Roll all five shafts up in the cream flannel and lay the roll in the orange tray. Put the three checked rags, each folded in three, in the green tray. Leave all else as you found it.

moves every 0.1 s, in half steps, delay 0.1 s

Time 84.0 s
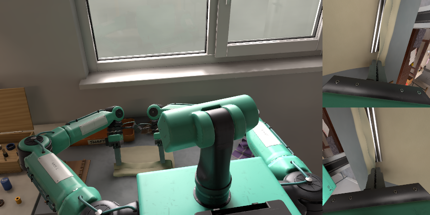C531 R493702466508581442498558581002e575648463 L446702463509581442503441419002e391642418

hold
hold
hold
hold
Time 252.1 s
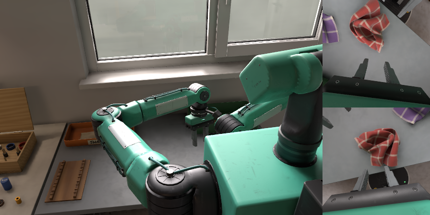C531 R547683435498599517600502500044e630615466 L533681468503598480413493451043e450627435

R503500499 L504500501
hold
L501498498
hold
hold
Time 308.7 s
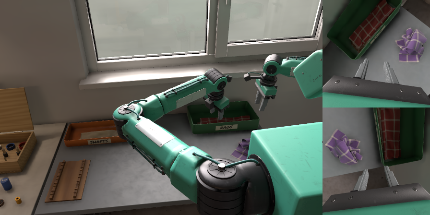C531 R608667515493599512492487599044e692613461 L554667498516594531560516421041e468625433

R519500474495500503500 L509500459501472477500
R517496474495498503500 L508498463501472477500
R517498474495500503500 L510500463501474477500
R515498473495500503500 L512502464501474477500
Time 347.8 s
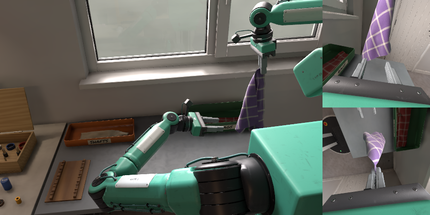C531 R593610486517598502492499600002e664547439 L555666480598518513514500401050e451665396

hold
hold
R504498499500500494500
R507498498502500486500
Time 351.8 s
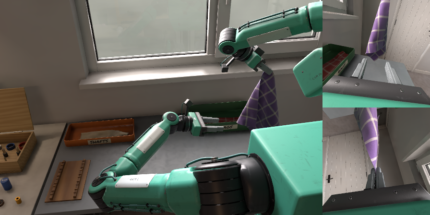C531 R600609487578561510490496599002e633545436 L555666480598518513514500401050e451665396

hold
hold
hold
hold
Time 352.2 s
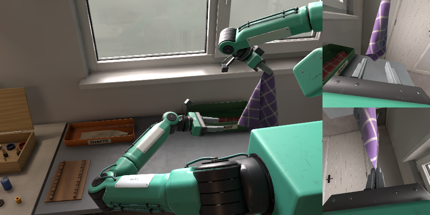C531 R600609487578561510490496599002e633545436 L555666480598518513514500401050e451665396

hold
hold
hold
hold
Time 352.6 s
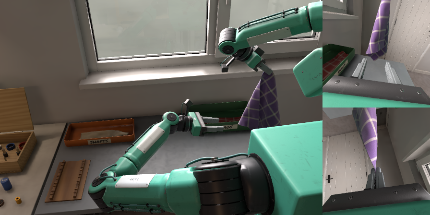C531 R600609487578561510490496599002e633545436 L555666480598518513514500401050e451665396

hold
hold
hold
hold
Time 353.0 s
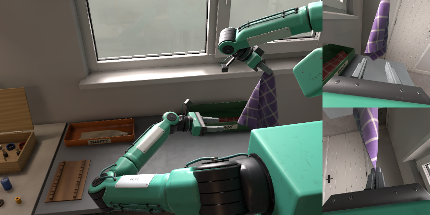C531 R600609487578561510490496599002e633545436 L555666480598518513514500401050e451665396

hold
hold
hold
hold
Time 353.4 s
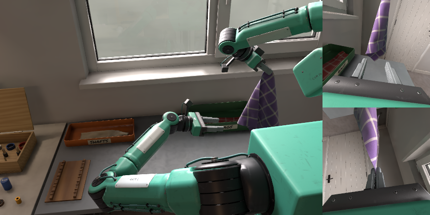C531 R600609487578561510490496599002e633545436 L555666480598518513514500401050e451665396

hold
hold
hold
hold
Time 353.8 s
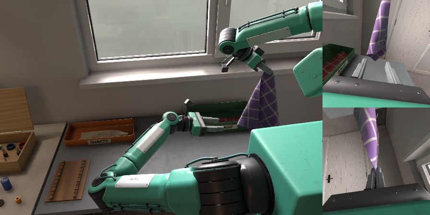C531 R600609487578561510490496599002e633545436 L555666480598518513514500401050e451665396

hold
hold
hold
hold
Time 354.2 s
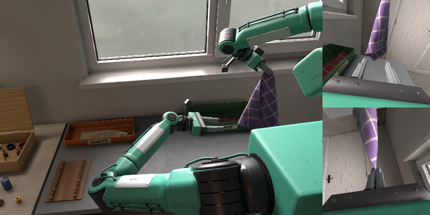C531 R600609487578561510490496599002e633545436 L555666480598518513514500401050e451665396

hold
hold
hold
hold
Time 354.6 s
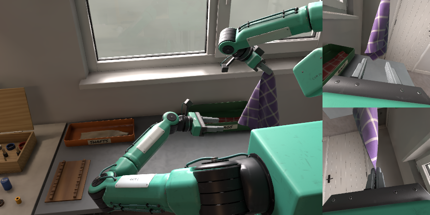C531 R600609487578561510490496599002e633545436 L555666480598518513514500401050e451665396

hold
hold
hold
hold
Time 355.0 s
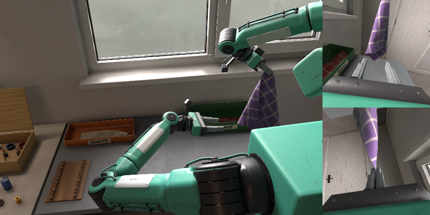C531 R600609487578561510490496599002e633545436 L555666480598518513514500401050e451665396

hold
hold
hold
hold
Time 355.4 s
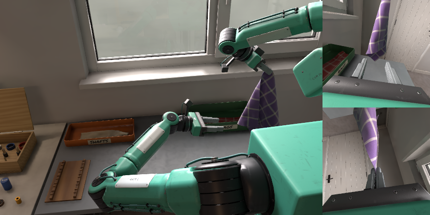C531 R600609487578561510490496599002e633545436 L555666480598518513514500401050e451665396

hold
hold
hold
R504500501 L504498493499494504500
R503500503500502500500 L506498489498488508500
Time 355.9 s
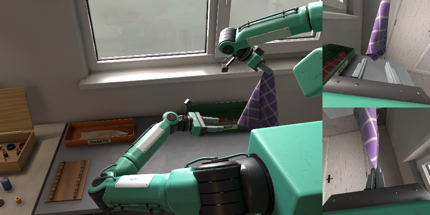C531 R600609487578561510490496599002e633545436 L555666480597518514514500401050e451665396

R501498504500504500500 L507498483498480512500
R500498506500504500500 L509500480498474514500
R501498509499504502500 L510500480498472514500
R501500509 L512498483498470514500e469434499
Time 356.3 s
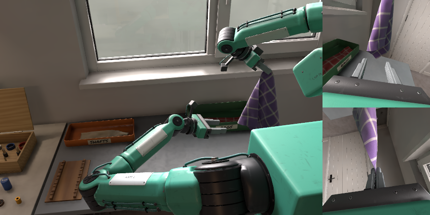C531 R599610488579561508493497600002e632546437 L557666477592527529530500405050e446659393

R501500509502504501500 L511498487498472512500
R502500507 L510498488499474510500
R500498506500504500500 L512498487499476510500
R500498506 L514498488498476508500
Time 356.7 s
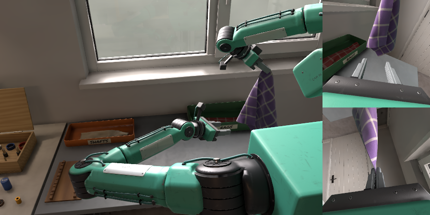C531 R599610491578562506495496600002e631548438 L559666474582534546549502413050e440646393

R500500506500504500500 L515498492498472506500e522564497
R502500507500504500500 L514500494500470506500
R502498507500504500500 L514498496500468506500
R501500509500504500500 L515498499501466504500
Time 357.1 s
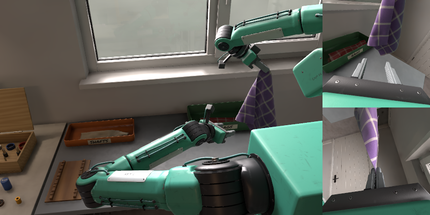C531 R599610493579562504498496600002e630549439 L561666472569539561565505424050e444656393

R501500509500504500500 L515498500501468504500
R501500509500504500500 L516498501501468503500
R501498509500504500500e486510504 L516498501501468503500
R502498507500504500500e484508503 L518500504501468503500
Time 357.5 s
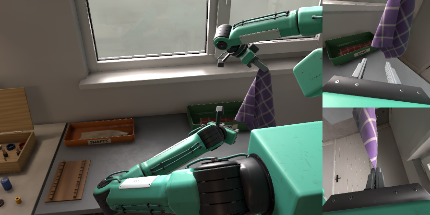C531 R599610495579562501502496600002e628551441 L565666472551540576581506442050e454670396

R500498506500504500500e484510503 L519498506502468501500
R501500509500504500500e484512503 L521498507504470501500
R501500509500504500500e484512503 L523500507504470501500
R499500508502506501500e484510503 L526500510506468500500
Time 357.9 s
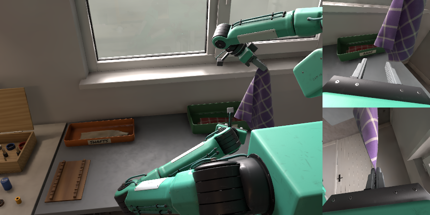C531 R598610497579561498505497600002e626552441 L568666474532539587592508463050e468681402

R501500509e482510503 L526498510508468501500
R501500509500504500500e482510503 L528500511508470501500
R502498507500504500500e482510503 L531498514508470501500
R499498508500506500500e482512503 L533500515510470501500
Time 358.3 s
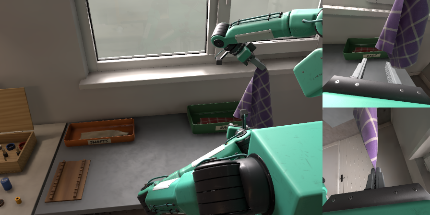C531 R598610500579561495509496600002e622554441 L574666477510534594599509486050e486690408

R501500509e480514504 L533500515513470500500
R501500509500504500500e480514502 L534498519513470500500
R500500506500504500500e482514503 L536498520515470500500
R500500506500504500500e484514505 L539496521516472501500
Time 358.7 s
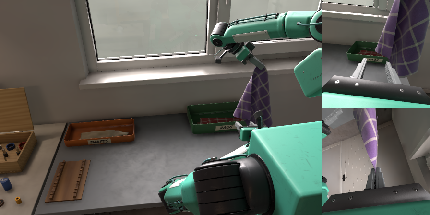C531 R598610502579561493512496599002e619555441 L580666481489525596599509509050e504694413

R503500499500500500500e501504504 L497502503500498500500 B500500500
hold
L500500500
hold
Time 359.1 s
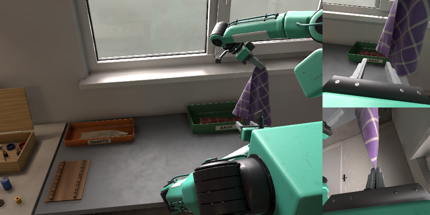C531 R598611502579561493512496599002e618555441 L580666481489525596599509510050e506694414

hold
hold
hold
hold
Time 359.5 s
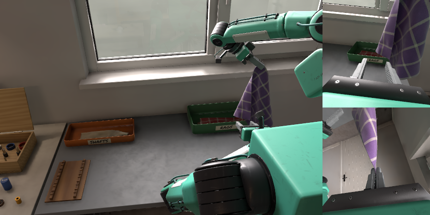C531 R598611502579561493512496599002e618555441 L580666482489525596599509509050e506694414

hold
hold
hold
hold
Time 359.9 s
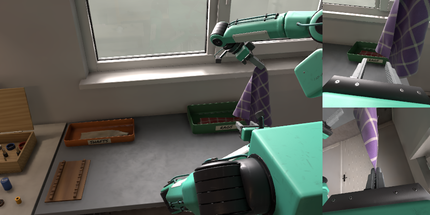C531 R598611502579561493512496599002e618555441 L580666482489525596599509509050e506694414

hold
hold
hold
hold
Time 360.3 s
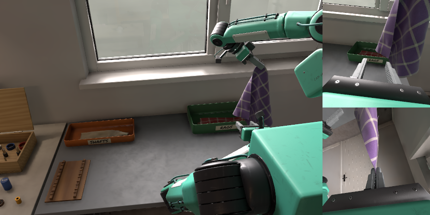C531 R598611502579561493512496599002e618555441 L580666482489525596599509509050e506694414

hold
hold
hold
hold
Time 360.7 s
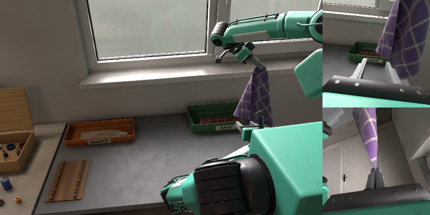C531 R598611502579561493512496599002e618555441 L580666482489525596599509509050e506694414

hold
hold
hold
hold
